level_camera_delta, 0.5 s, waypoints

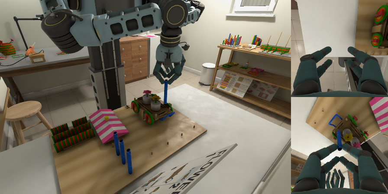R 78 215 504, 3 97 26, -99 -1 16, 8, tips 18 -11 131, 19 13 131, -19 6 130, -19 -7 130. L 151 268 738, 10 99 -14, -81 0 -58, 38, tips 19 27 131, 19 -27 131, -19 -27 131, -19 27 131. Base. Camera 429, 0 51 86, 100 0 0

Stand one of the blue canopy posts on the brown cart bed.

R524523516500501499492t500504498i500493498m500497498r500503498 L499500499499500499500t500499500i500500500m500501500r500500500 B500500500
